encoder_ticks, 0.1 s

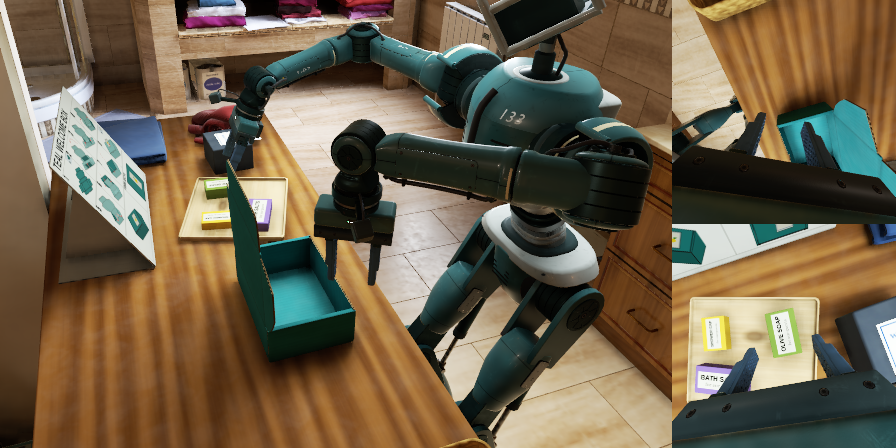R joints 103 70 -112 89 -95 58 -156, 544 -449 99, 40 -2 -91, -6 -100 -1, 75. L joints 123 42 -115 93 -67 87 -75, 486 227 228, 1 0 -100, 87 -49 0, 50. Torso joints 405. Base. Camera 761 869 778, -30 -78 -55, -94 34 3
3219,2844,768,3056,971,2703,278,75,3442,2528,739,3103,1286,3039,1196,50,405,0,0,2048

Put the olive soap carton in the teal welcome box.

3211,2826,744,3035,978,2672,278,75,3441,2527,739,3101,1286,3038,1195,50,405,0,0,2048
